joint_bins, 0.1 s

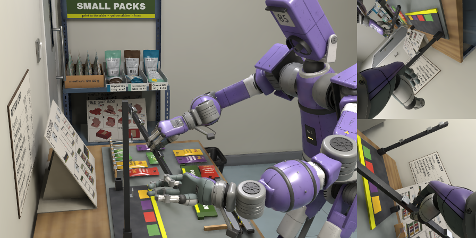R joints 70 43 -58 119 0 -83 34, 573 -191 172, 45 -47 -76, 89 31 34, 11, tips 15 32 125, 23 57 126, 7 57 126, -10 42 56. L joints 90 39 -71 42 -4 43 -22, 766 267 252, 99 -11 11, 10 99 11, 40, tips 15 -19 125, 24 -74 125, 7 -74 125, -10 -40 66. Torso joints 469. Base. Camera 1155 1153 757, -43 -85 -31, -90 44 2

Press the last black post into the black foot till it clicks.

132 134 124 127 122 146 115 0 128 128 128 128 128 128 128 128 128 128 128 128 128 128 128 128 128 128 128 107 128 128 128 128 128 128 128 128 128 128 128 128 128 128 128 128
